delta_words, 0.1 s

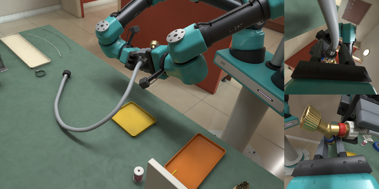R 56 446 700, 79 7 -61, -56 -33 -76, 25. L 30 400 662, -66 33 67, -31 -94 16, 45. Camera 617, 4 64 77, 100 -6 0

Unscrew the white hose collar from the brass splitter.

R right 0 tipaway 0 close 25 L left 2 up 1 tipaway 8 cw 1 tipleft 16
